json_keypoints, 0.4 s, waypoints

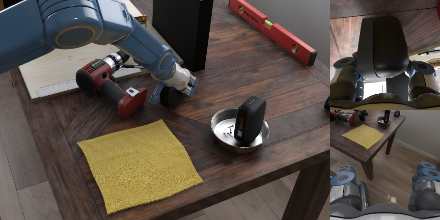R 393 -34 947, 34 81 -49, 94 -33 10, 115, tips 0 -72 116, 15 70 117, -15 70 117. L 402 646 828, 12 63 -77, -98 18 0, 40, tips 0 31 115, 16 -32 117, -15 -31 117. Camera 642 -267 1546, -21 72 -66, 95 32 4
{"right": {"points": [352.2, -130.7, 1005.3, 329.5, -11.7, 940.2, 455.7, -56.3, 953.6], "thumb": [0.0, -71.6, 115.8], "index": [15.3, 70.4, 117.4], "middle": [-15.3, 70.4, 117.4]}, "left": {"points": [387.8, 570.4, 920.6, 372.7, 651.0, 828.1, 431.2, 640.0, 828.1], "thumb": [0.0, 30.6, 114.8], "index": [15.6, -32.0, 117.2], "middle": [-14.6, -31.3, 117.1]}}

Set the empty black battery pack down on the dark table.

{"right": {"points": [352.5, -131.2, 1005.0, 329.7, -12.1, 939.9, 456.0, -56.8, 953.3]}, "left": {"points": [458.6, 560.9, 922.1, 443.4, 639.8, 830.2, 488.1, 635.5, 830.0], "thumb": [0.0, 8.7, 103.9], "index": [15.2, -12.1, 109.1], "middle": [-15.1, -12.4, 109.5]}}
